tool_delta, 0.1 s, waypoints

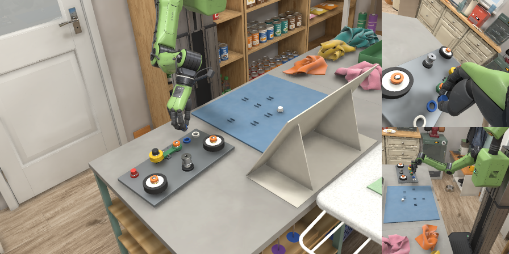R -103 676 1068, 0 100 0, -52 0 -85, 11, tips 15 33 124, 23 58 125, 6 60 125, -10 43 56. Base. Camera 760, -6 54 84, 99 12 0

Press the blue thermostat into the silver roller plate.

R504500528500500494489t501512497i499492497m500495498r500500500 B500500500
